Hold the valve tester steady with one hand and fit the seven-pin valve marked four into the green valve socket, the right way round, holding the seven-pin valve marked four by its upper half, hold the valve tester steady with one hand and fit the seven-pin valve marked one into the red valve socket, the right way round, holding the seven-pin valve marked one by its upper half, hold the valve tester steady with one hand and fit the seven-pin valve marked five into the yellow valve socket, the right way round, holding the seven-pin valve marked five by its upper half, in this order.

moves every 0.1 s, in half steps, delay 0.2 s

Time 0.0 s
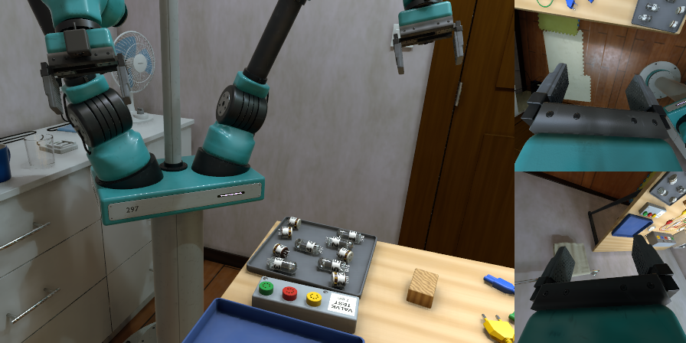C520 R436530407525588459595485527094 L584511451507586450409526532094

hold
L499502499500504497500
L496506496503512494500
L490512490505524486500
L484518485510538479500
L478522482511548474500
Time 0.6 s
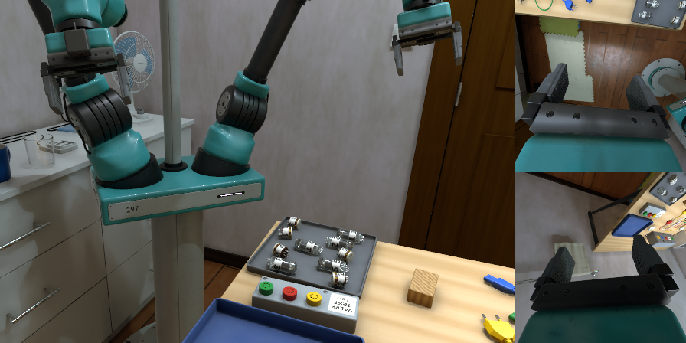C520 R436530407525588459595485527094 L584512450507587451412528538094

L476524479511556472500
L474526478512558470500
L474528478512558470500
L474526478511560472500
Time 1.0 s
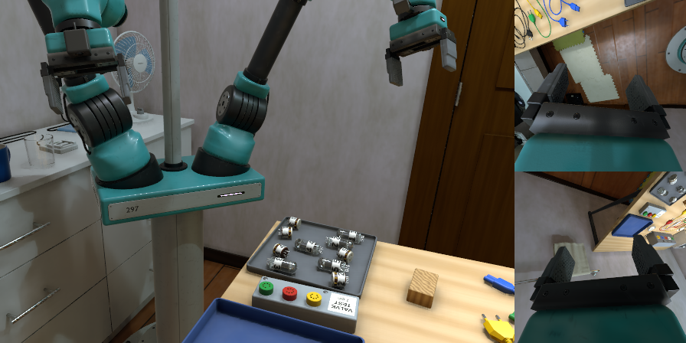C520 R436530407525588459595485527094 L579517446507589456440539570094

L476526479511560472500
L476528479512560473500
L476524479512560473500
L476526476512560473500
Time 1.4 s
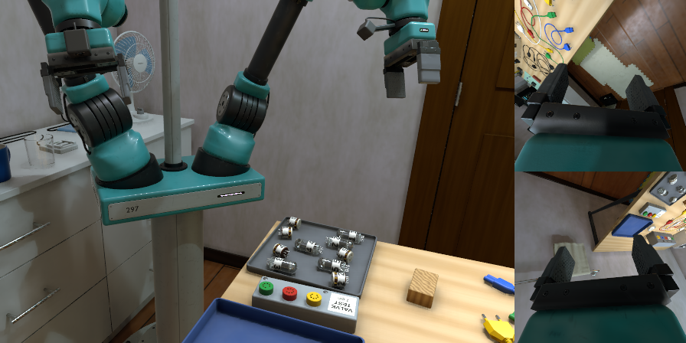C520 R436530407525588459595485527094 L573523441508592461486540590094

L476526476512560473500
L474526478514562474500
L476526479512562476500
L477526478512560476500
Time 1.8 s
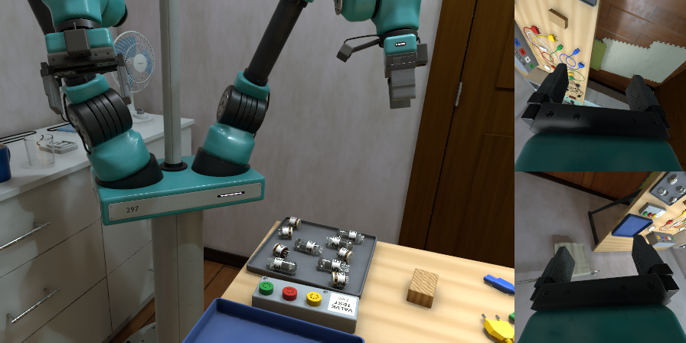C520 R436530407525588459595485527094 L568528436510593466536529589094

L476526476514560477500
L474526478514562477500
L476526479514562477500
L476526479512562479500
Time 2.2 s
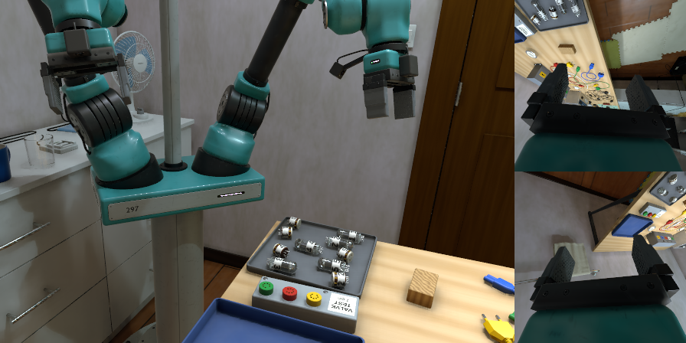C520 R436530407525588459595485527094 L562534431512595470577510563094

L477526478512562479500
L476526476514562477500
L476526476515562479500
L476526476514562480500
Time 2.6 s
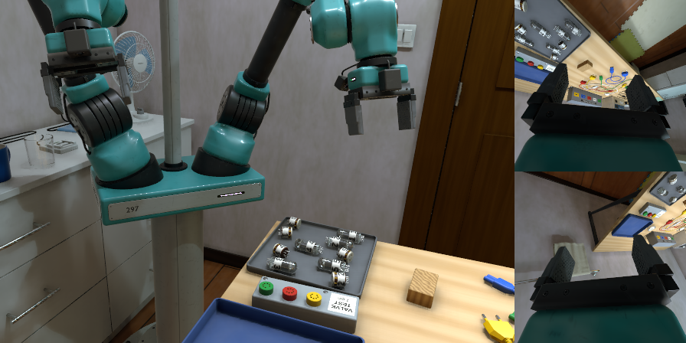C520 R436530407525588459595485527094 L558539427515595473596493527094

L477526478514562480500
L474526478517562480500
L474524478517562480500
L476524476515562481500
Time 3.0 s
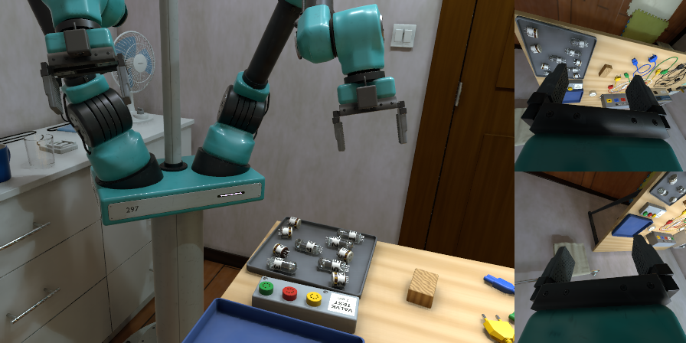C520 R436530407525588459595485527094 L552545422518595476595477479094

L477526478515562481500
L476526476515562481500
L476524476515562481500
L476526476517562483500
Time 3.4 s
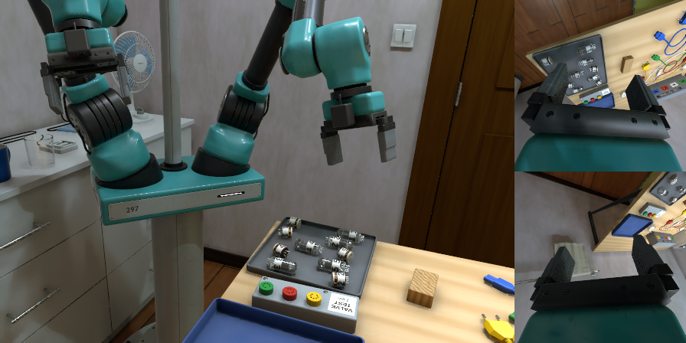C520 R436530407525588459595485527094 L547551417521595478569470435094

L476526476518562481500
L476526476517562480500
L476526476517562483500
L476526476517562483500
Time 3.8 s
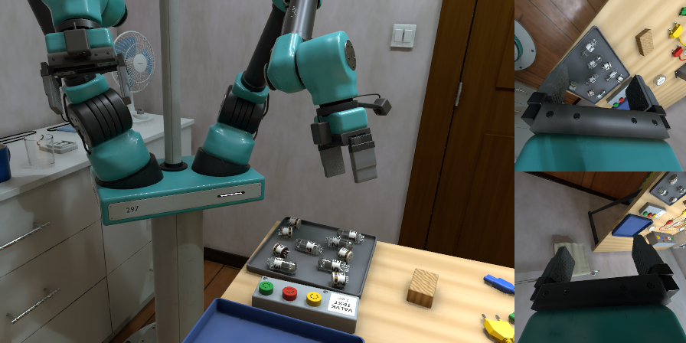C520 R436530407525588459595485527094 L542556411525595480526473407094

L476526476518562481500
L477524478518558481500
L478522479517554486500
L483518483513542490500
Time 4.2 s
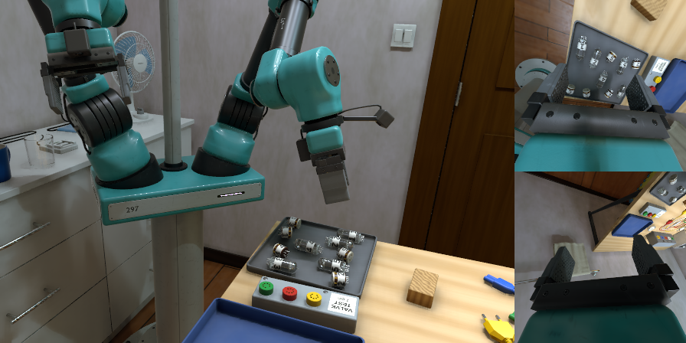C520 R436530407525588459595485527094 L535563406529593480472488405094

L488512489508528491500
L493506493506516494500
L497502497501506499500
hold
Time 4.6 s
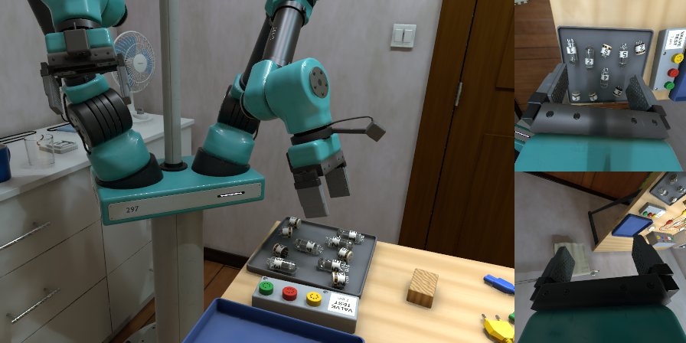C520 R436530407525588459595485527094 L532566402531593479446500416094

L501500501
R500500500500500500465 L501500501500500500460
R504504499503502497500 L500502500500498497460
R511508494508506494500 L499504499498498493460
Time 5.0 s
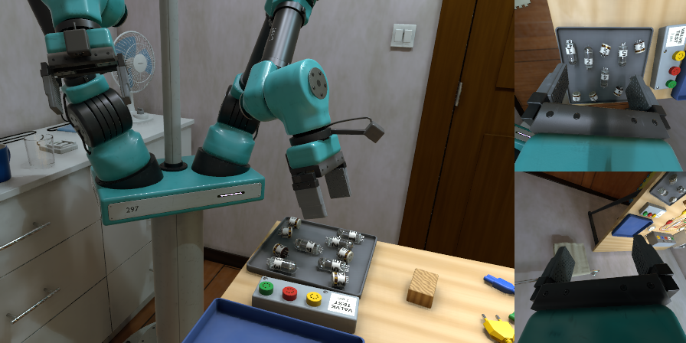C520 R436530407525588459595485527094 L532566402531593479444500417094

R524516487517514488500 L499506499500496486460
R538526481524522481500 L499510499498494479460
R548532474531528474500 L496514496494492472466
R556536471535532470500 L494514494488492466500
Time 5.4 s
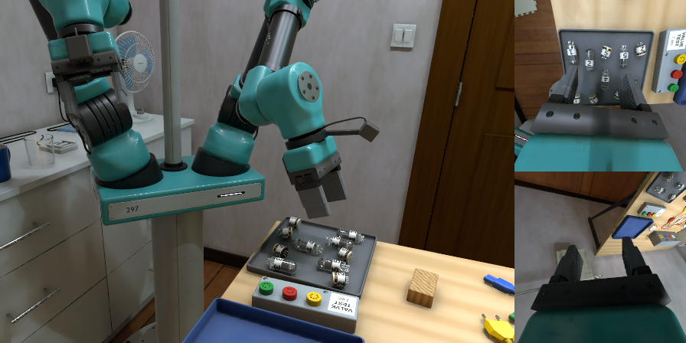C520 R440532405528589465596477518060 L532567402539590480447504415061

R560538469538534470500 L491514492484494465500
R563538469539536468500 L491514492480496466500
R563536469538538467500 L491512492477498472500
R562536468535538467500 L491510492477500478500
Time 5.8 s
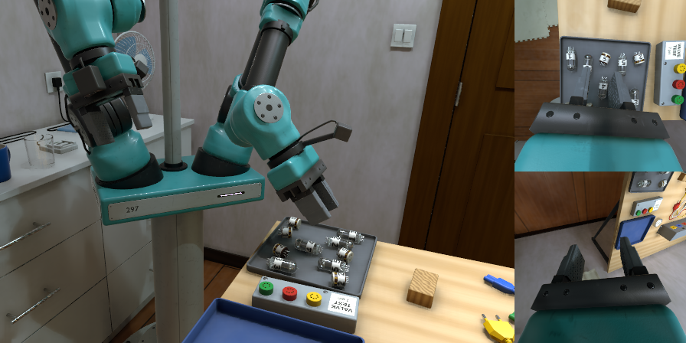C520 R452540399541589480589456485059 L530570401560576475453508412032

R562536468535538467500 L491508495480502483500
R562536468538538467500 L493506496486502489500
R562534465538540467500 L497504497491500495500
R559532465535538467500
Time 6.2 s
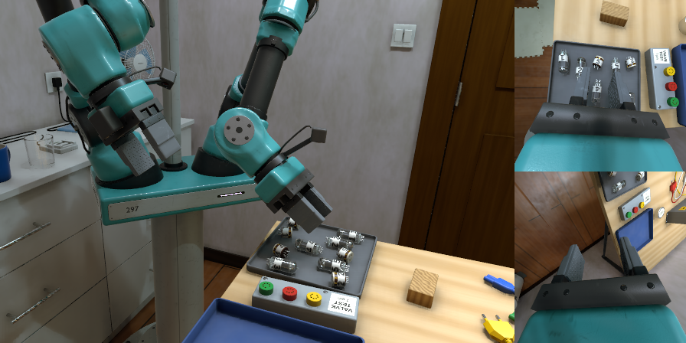C520 R466549392558581489566446448059 L528572399571561464454501411032

R560534464535540467500 L500500500
R560534464536540465500
R560534464536538468500
R559532462536538468500
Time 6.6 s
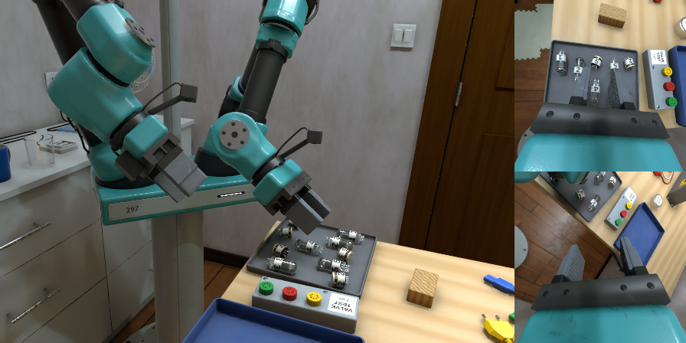C520 R478555385571569490537450421059 L528573399572558462454500411032

R559532462536540468500
R556534462535538470500
R553532465533536471500
R547528465531534474500
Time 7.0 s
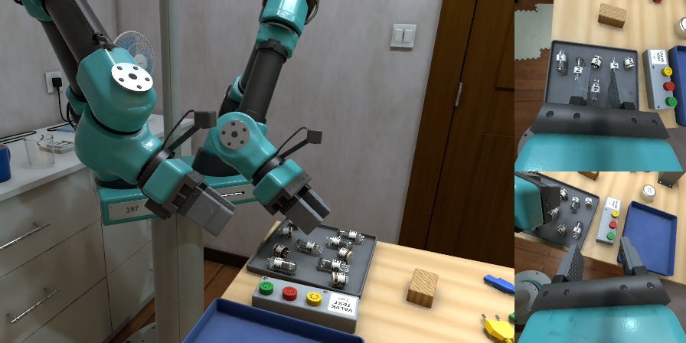C520 R493564376583553482496474403059 L528573399572559462454500411032

R536522474522526480500
R522516483515516487500
R513506490510510493500
R506504497503504497500
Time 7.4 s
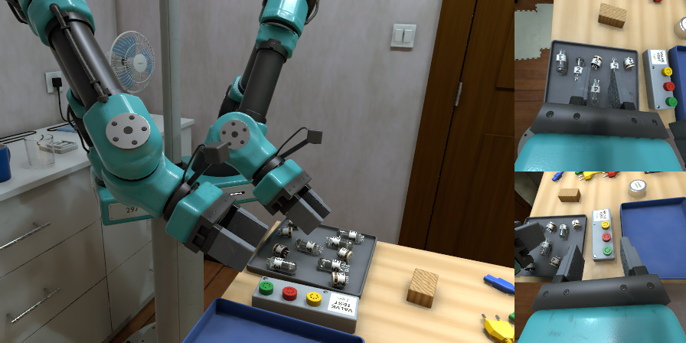C520 R502570369586543473471497404059 L528573399572559462454500411032

hold
hold
R500502500 L500502500
R506518500 L494508503
R511536500 L490516507
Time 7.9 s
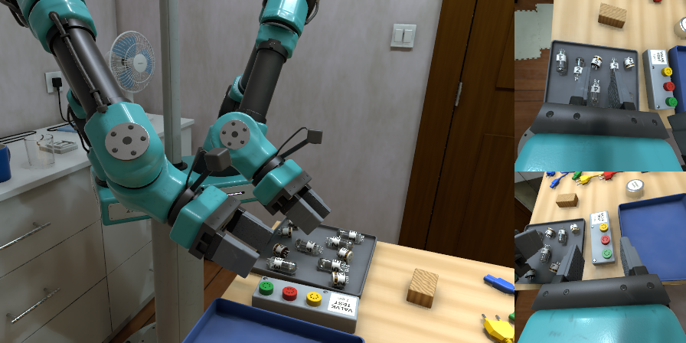C520 R503571368586542471468500405059 L528573399572559462454500411032

R513546498 L486524509
R513548498 L485530507
R510536498 L489532506500498500500
R503520500 L496528504
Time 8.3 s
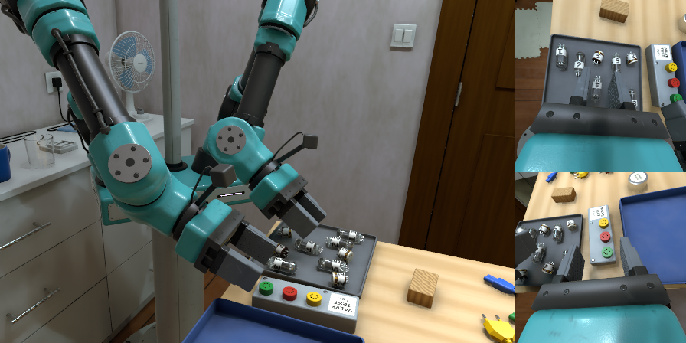C520 R505576368586542471469500405059 L527575400572559463454500411032

R499508499 L499520501
L500514500
R500500500
L500502500
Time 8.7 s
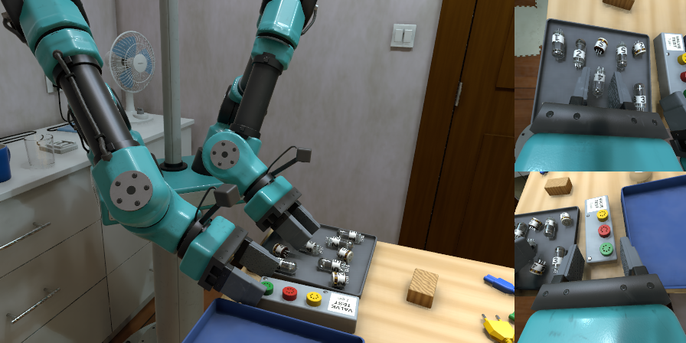C520 R506583368586542472469500405059 L525582401572559463455500411032

R500500500500500500460 L500500500500500500469
R500500500500500500460
R500500500500500500460
R500500500500500500490
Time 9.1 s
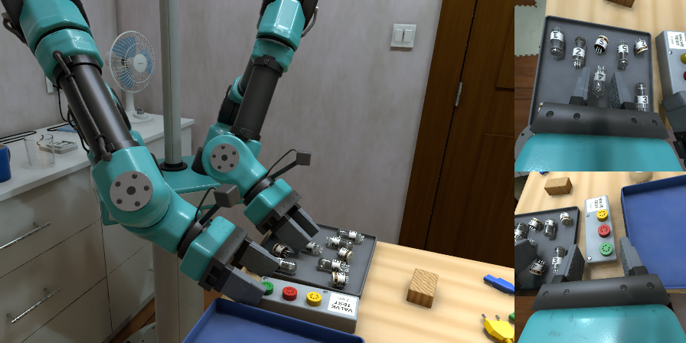C520 R506583368586542472469500405059 L525583401572559463455500411032

R500500500500500500490
R500500500500500500490
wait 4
L501494499
L501486499500498503500
L508478500500492508500
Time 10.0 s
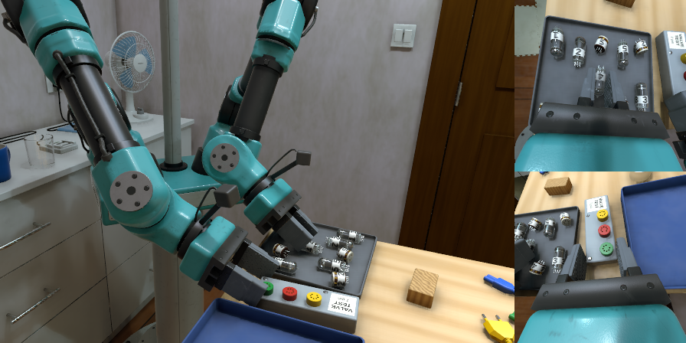C520 R506583368586542472469500405049 L525583401572559463455500411018

L518474501500484514500
L527474501499474524500
L534478502498466534500
L538484501495460543500
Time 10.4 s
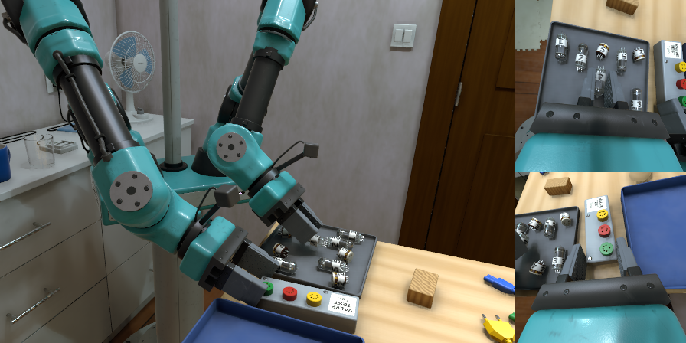C520 R506583368586542472469500405049 L526579401571562466458498409018

L540488499492458545500
L538492498490458548500
L537496496487460548500
L534496497485460547500
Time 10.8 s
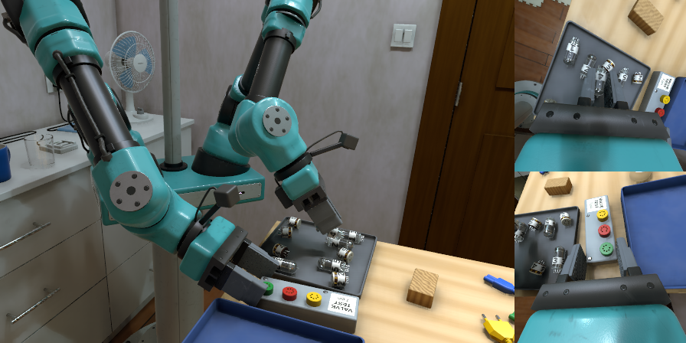C520 R506583368586542472469500405049 L534575401559579481486487402018

L535498495484458548500
L534500494481460548500
L535504492480460547500
L535504492478460546500
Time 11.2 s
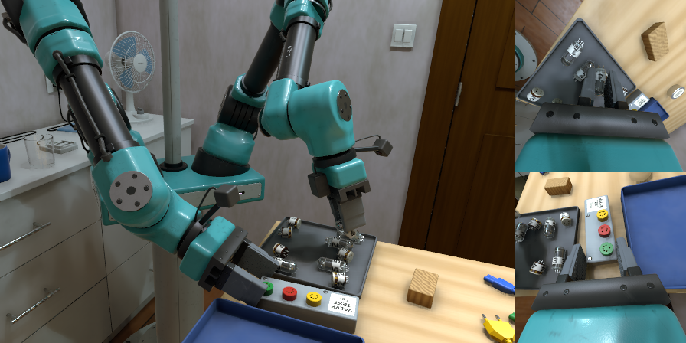C520 R506583368586542472469500405049 L542574401531594486523479405018

L537506491477460544500
L538506489477458544500
L538508489478458543500
L541512489478456540500
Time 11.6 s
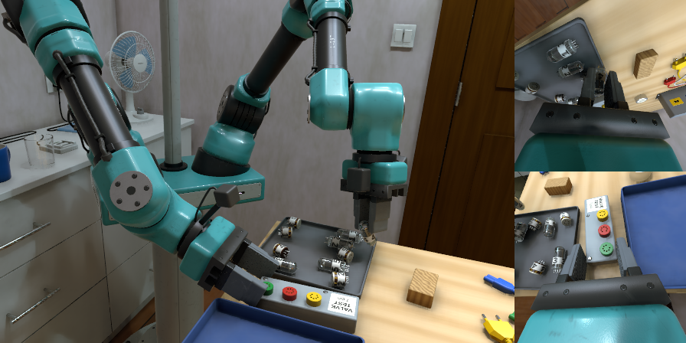C520 R506583368586542472469500405049 L551575398500596473562479425018

L541516489478456537500
L537518491481462531500
L528518494485470524500
L518518495490480513500
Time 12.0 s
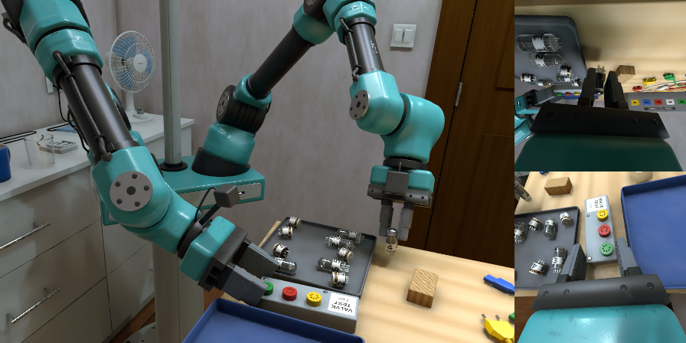C520 R506583368586542472469500405049 L560577396483587454588492452018

L510518498496490507500
L503514500
L500508500
hold
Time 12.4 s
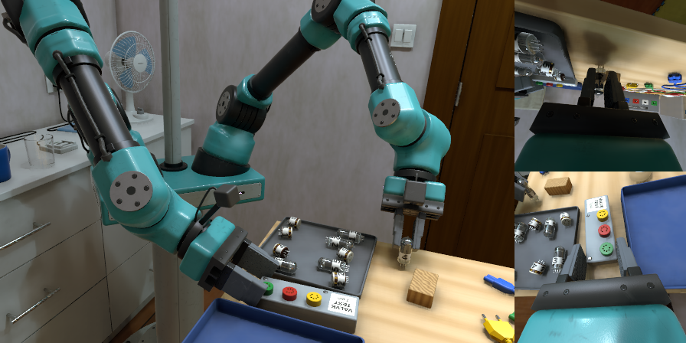C520 R506583368586542472469500405049 L564581395481581445595500468018

hold
L500504500500500500520
hold
hold
hold
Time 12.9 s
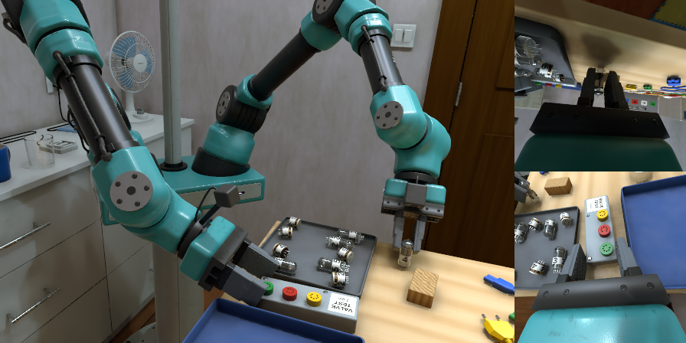C520 R506583368586542472469500405049 L565582395481581444595500468023

hold
hold
L500496500
L500490500501502499500
L500482500503506494500
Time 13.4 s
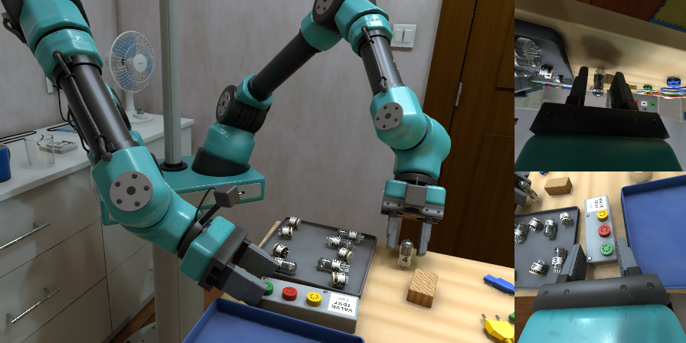C520 R506583368586542472469500405049 L564582395481581444595500468038

L497476500505514489500
L497474500510526479500
L497476500515536470500
L499480499519540463500
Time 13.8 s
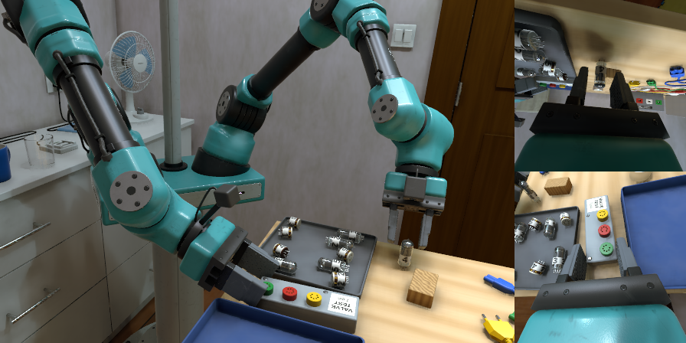C520 R506583368586542472469500405049 L564579395482583447593497463038

L501486499523540459500
L501492499525540457500
L501496499526540456500
L501498499527538454500
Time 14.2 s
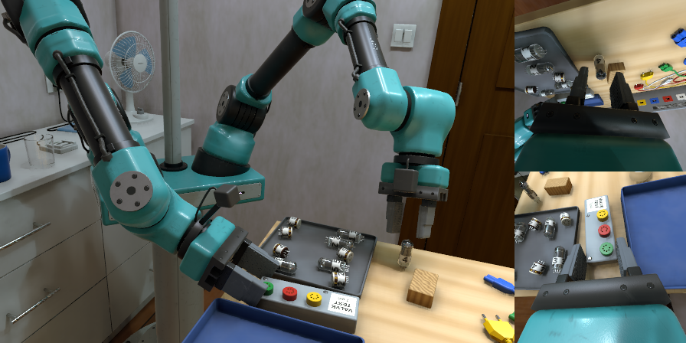C520 R506583368586542472469500405049 L564574395492593464575482436038

L503500500527536454500
L504504499527534451500
L506506497527534451500
L504508496527532451500
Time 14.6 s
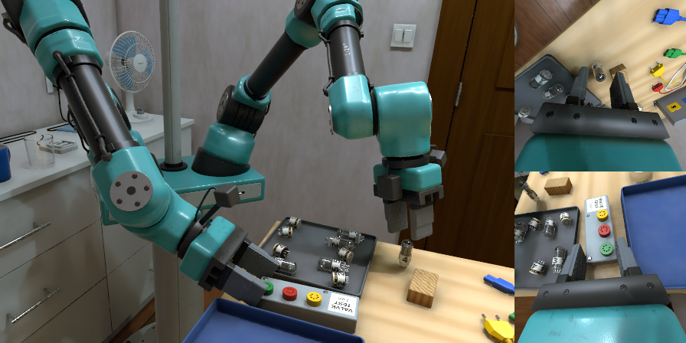C520 R506583368586542472469500405049 L565574395521597485541477412038

L506512497527532451500
L503514494526530453500
L503514494522528457500
L501512493518522464500
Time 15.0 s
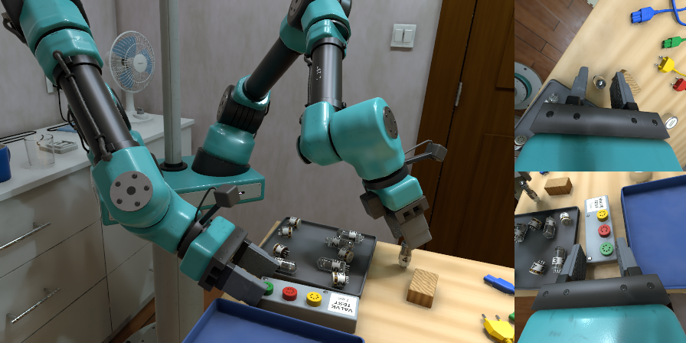C520 R506583368586542472469500405049 L566576394552585495511488401038

L501510496512516476500
L500508497507510487500
hold
hold
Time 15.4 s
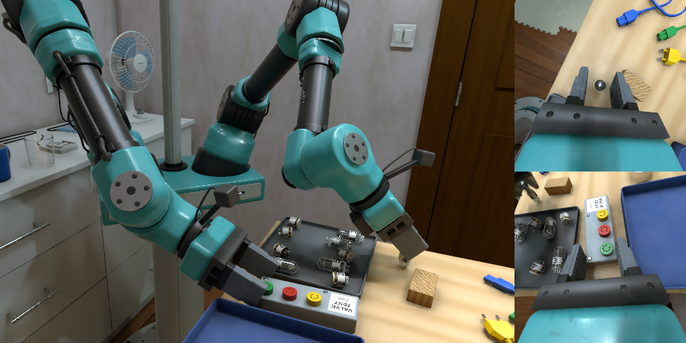C520 R506583368586542472469500405049 L566578393569572496495499400038

hold
L499500499
L497500497500500500462
hold
hold
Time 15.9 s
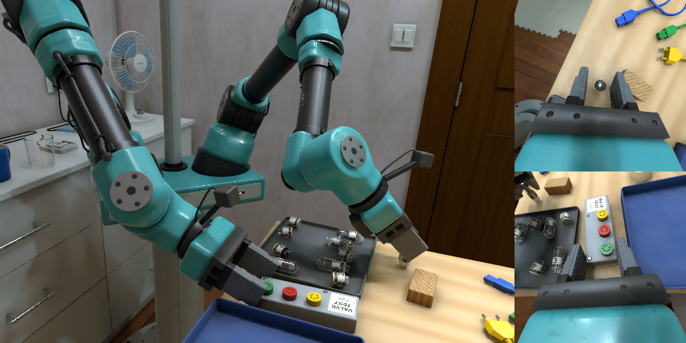C520 R506583368586542472469500405049 L566578393570571495493500400038

hold
hold
hold
hold
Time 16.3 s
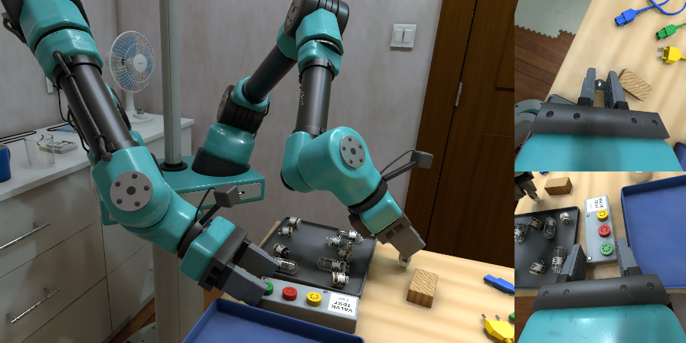C520 R506583368586542472469500405049 L565578392570571495493500400018

hold
L499492501
L497486500500502500500
L491480495500512500500
L486476489499524501500
L474478481496540501500
L464484477494552503500
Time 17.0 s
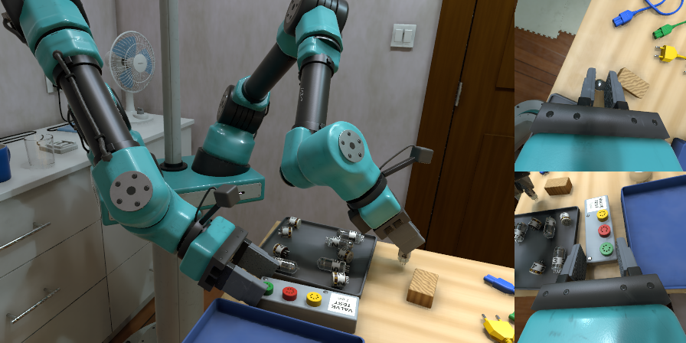C520 R506583368586542472469500405049 L565576392570571493489500401018

L456488474496562504500
L450492471497566506500
L446494473497568506500
L444492474497568506500
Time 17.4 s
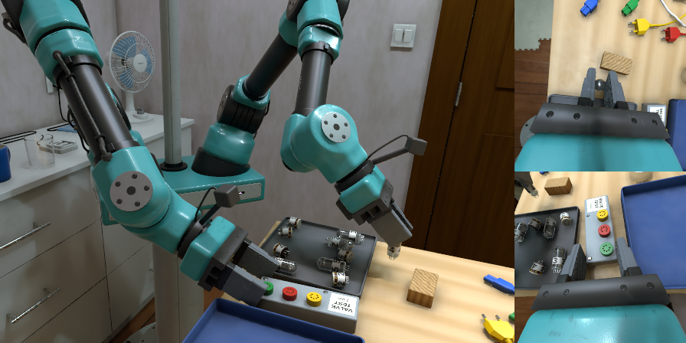C520 R506583368586542472469500405049 L558572388564571470460497408018

L443494476499568507500
L444494477499568507500
L444496480500566508500
L450496483502562510500
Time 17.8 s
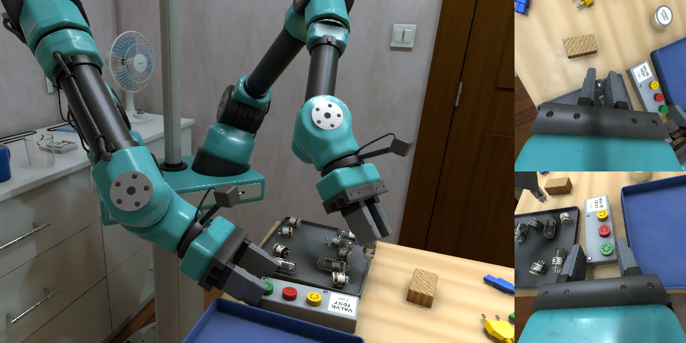C520 R506583368586542472469500405049 L546570382539572443421494439018

L467496488502546507500
L481498493500526506500
L489498495499516504500
L491498495500514503500
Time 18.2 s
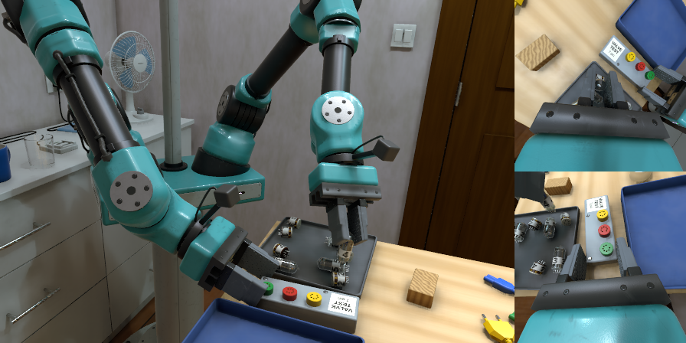C520 R506583368586542472469500405049 L535569378503574433402489484018

L490496496500514503500
L489498497499512501500
L491498497499512501500
L490498496500514503500
